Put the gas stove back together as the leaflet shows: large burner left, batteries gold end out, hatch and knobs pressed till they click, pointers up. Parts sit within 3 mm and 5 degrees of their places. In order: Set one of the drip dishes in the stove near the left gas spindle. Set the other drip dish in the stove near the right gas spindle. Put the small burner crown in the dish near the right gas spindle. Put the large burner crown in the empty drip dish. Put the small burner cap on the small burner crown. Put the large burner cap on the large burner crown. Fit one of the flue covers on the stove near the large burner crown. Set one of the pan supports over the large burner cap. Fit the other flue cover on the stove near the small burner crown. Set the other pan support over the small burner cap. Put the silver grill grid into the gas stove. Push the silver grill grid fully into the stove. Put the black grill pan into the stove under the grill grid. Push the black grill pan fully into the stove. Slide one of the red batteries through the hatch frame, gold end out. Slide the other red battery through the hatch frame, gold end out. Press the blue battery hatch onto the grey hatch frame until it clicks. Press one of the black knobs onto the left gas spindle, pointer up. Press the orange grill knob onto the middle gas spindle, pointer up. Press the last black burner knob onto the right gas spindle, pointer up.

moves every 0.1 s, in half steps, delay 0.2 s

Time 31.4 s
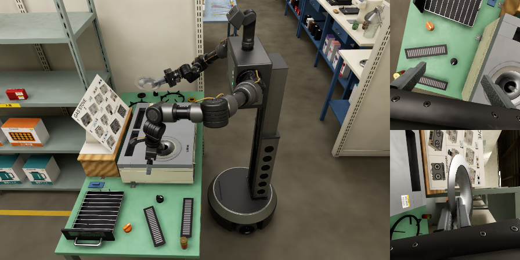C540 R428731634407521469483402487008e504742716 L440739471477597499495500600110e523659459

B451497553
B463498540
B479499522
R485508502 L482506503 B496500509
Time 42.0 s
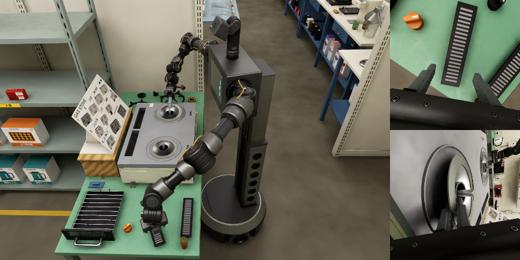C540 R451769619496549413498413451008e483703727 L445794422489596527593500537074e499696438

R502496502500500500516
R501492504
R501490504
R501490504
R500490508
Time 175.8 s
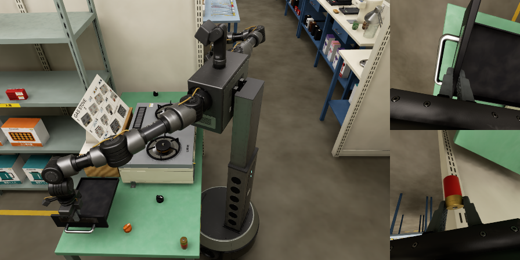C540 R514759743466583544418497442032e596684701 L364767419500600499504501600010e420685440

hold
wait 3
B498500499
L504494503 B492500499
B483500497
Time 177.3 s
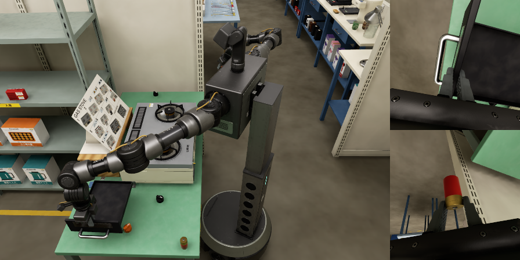C540 R543759731468583545417497445032e625684687 L384767412500600499507501600010e441685430

B430501490
B430501488
B430501488
B432501491
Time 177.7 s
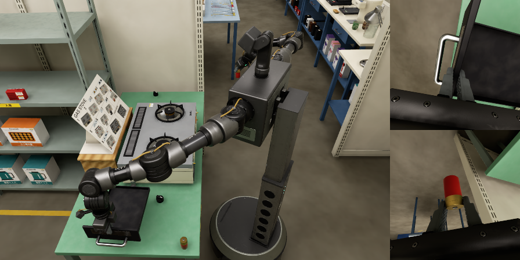C540 R570759719468583546415497447032e654684671 L404767403500600500509500600010e463685419

B434500491
B437500491
B442500491
B448501490
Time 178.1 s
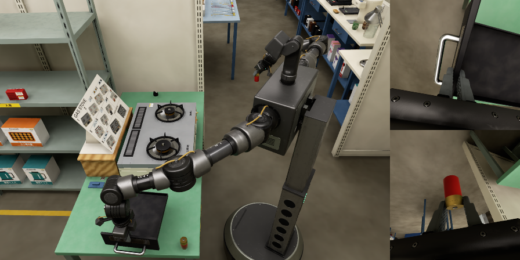C540 R606759702470583547413497450032e684684653 L428767393500600500513500599010e485685408

B455500492
B462500495
B470500497
B479500496
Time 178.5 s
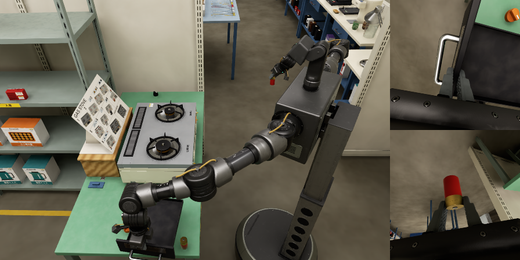C540 R631759689471583548412497452032e707684638 L444767385500600500516500599010e501685399

B488500498
hold
hold
hold
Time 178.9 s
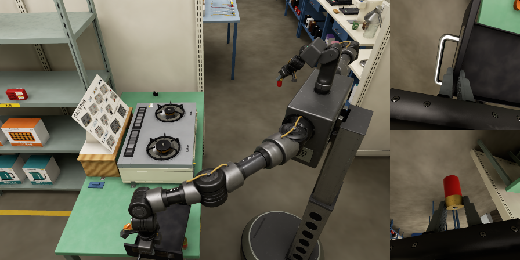C540 R640759684472583548412497453032e716684632 L451767381500600500516500599010e509685394

hold
hold
hold
hold
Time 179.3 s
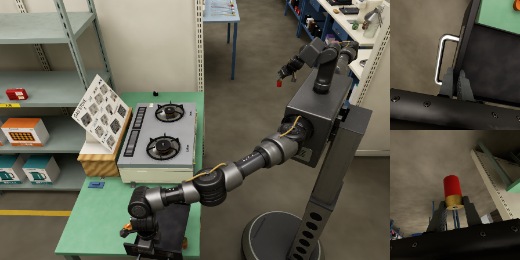C540 R639759684472583548412497453032e716684632 L450767382500600500516500599010e508685395

hold
hold
L520504518502520499500
L544512536502538499500
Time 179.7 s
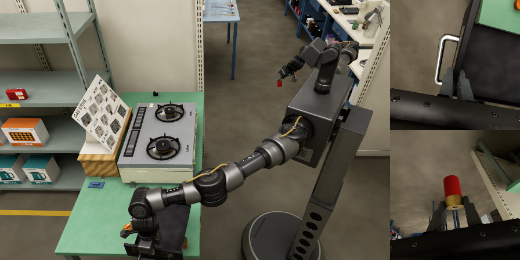C540 R640759684472583548412497453032e716684632 L451767381500600500516500599010e509685394

L558514545502548499500
L558512550503548498500
L555512552503548498500
L553512553503548498500
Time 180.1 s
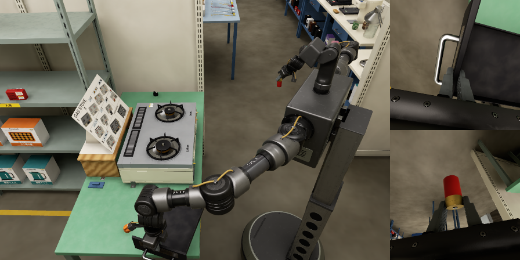C540 R640759684472583548412497453032e716684632 L457770387500600498537502593010e515685386

L552512552502548496500
L554510550502548496500
L554510550502548496500
L555510552502548496500
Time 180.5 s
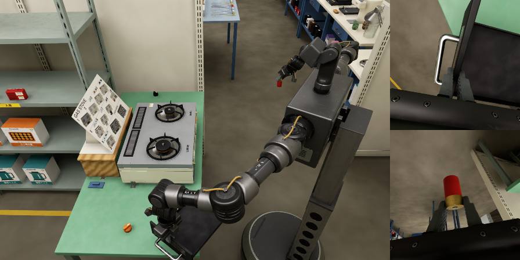C540 R640759684472583548412497453032e716684632 L468773397500600498567502574010e522686379

L552508552501548494500
L552506552503548493500
L553508553501548494500
L553508553502548496500
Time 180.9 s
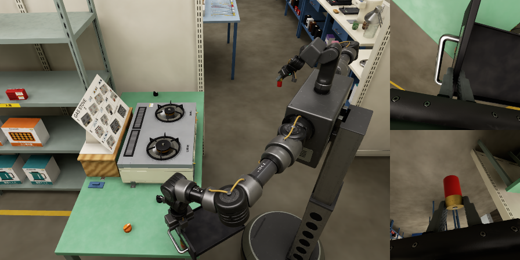C540 R640759684472583548412497453032e716684632 L477775406500600497586501551010e524686377

L553508553501548494500
Re498500501 L554508555501548494500e481496518
L553508556501548494500
L551506557501548494500
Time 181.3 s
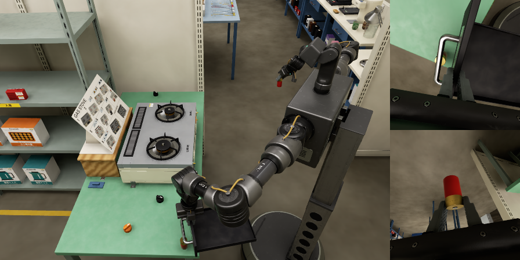C540 R640759684472583548412497453032e716684632 L489778418501600497599499514010e524686377

L554506555500548493500
L554506558501548494500
L553506556501546494500e462504543
L554506558501546494500e459500550
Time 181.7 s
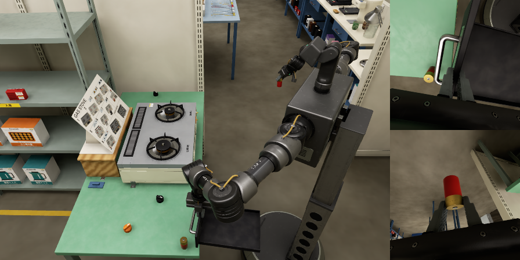C540 R640759684472583548412497453032e716684632 L498780428501600496599498483010e519686382

Re500498500 L552504559501548494500e456502557
L552504559501548494500
L552506559501548494500
L553506560501548494500
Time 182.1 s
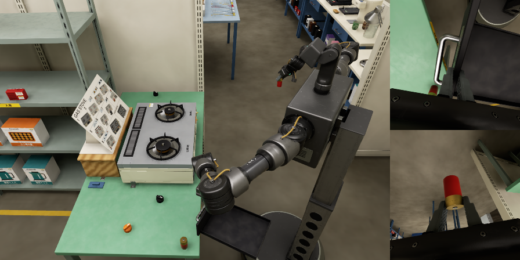C540 R640759684472583548412497453032e716685632 L509782440502600496587497451010e512687390

L555506562498548494500
L548504557498544494500
L532502539498528497500
L513498513498510497500
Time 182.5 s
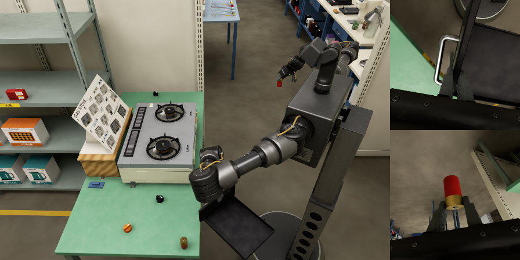C540 R640759684472583548412497453032e716684632 L521784453503600496562496422010e503690404

L503496498
hold
L501496497497500499500
hold
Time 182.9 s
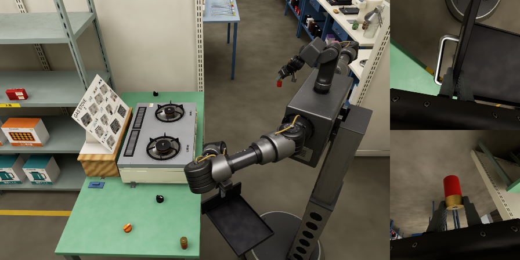C540 R640760685472583548412497453032e716684632 L525785459504600496551495414010e500691411

hold
L521502527496520498500
L541506552495538496500e461502609
L551506567497548495500e461500638
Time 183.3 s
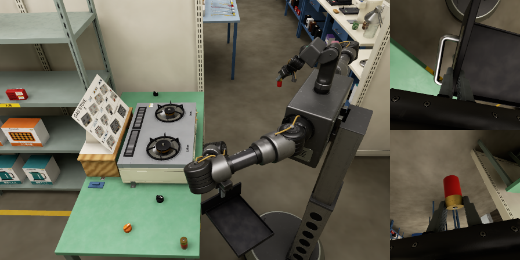C540 R640759684472583548412497453032e716684632 L525785459503600496551495414010e500691411

L550504570499548496500e475502633
L553504570499548496500e484514629
L554504568499548496500e493518628
L554504568499548496500e501510633
